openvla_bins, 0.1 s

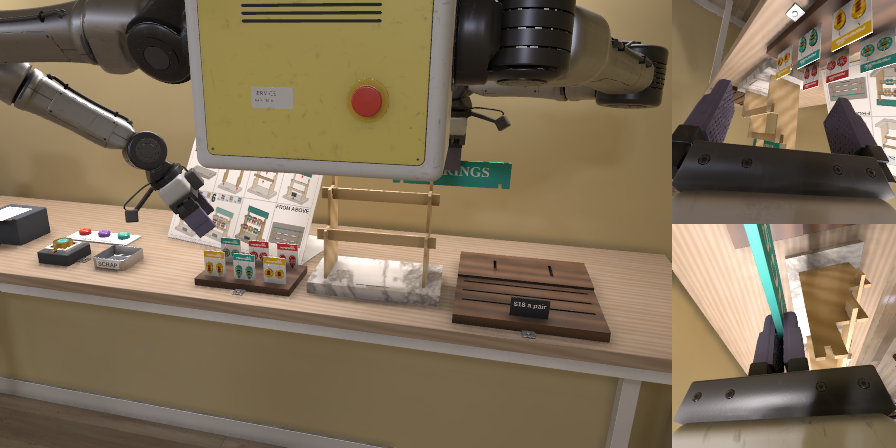R 248 -129 1200, 0 95 32, -23 31 -92, 5. L -264 -10 1114, 55 73 40, -23 -32 92, 94. Base. Camera 508, 0 -95 -32

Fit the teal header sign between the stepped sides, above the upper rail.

113 117 126 128 128 128 0 128 128 128 128 128 128 255 128 128 128
